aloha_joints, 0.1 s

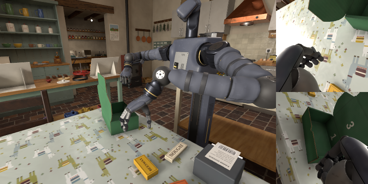R joints 63 73 -68 132 83 -55 -1, 403 -191 165, 0 0 -100, 54 84 0, 0, tips 21 44 80, 18 47 124, 6 43 75, -10 40 66, -22 39 60. L joints 54 63 -58 117 55 -68 25, 519 268 132, 1 15 -99, -91 41 5, 76, tips 15 -1 124, 21 -92 125, 4 -92 125, -13 -93 122, -27 -93 108. Torso joints 652. Base. Camera 699 728 433, -35 -88 -30, -93 38 -1
[0.942, 1.106, -1.011, 2.037, 0.961, -1.183, 0.428, 0.79, 0.015, -0.001, 0.124, 0.021, -0.092, 0.125, 0.004, -0.092, 0.125, -0.013, -0.093, 0.122, -0.027, -0.093, 0.108, 1.108, 1.282, -1.181, 2.304, 1.446, -0.966, -0.015, 0.00, 0.021, 0.044, 0.080, 0.018, 0.047, 0.124, 0.006, 0.043, 0.075, -0.010, 0.040, 0.066, -0.022, 0.039, 0.060, 0.652, 0.000, 0.000, 0.000]

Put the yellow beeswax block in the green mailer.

[0.959, 1.122, -1.041, 2.047, 0.876, -1.233, 0.590, 0.79, 0.015, -0.001, 0.124, 0.021, -0.092, 0.125, 0.004, -0.092, 0.125, -0.013, -0.093, 0.122, -0.028, -0.094, 0.108, 1.108, 1.282, -1.181, 2.304, 1.446, -0.966, -0.015, 0.00, 0.021, 0.044, 0.081, 0.017, 0.048, 0.124, 0.007, 0.044, 0.075, -0.010, 0.040, 0.066, -0.022, 0.038, 0.061, 0.651, 0.000, 0.000, 0.000]
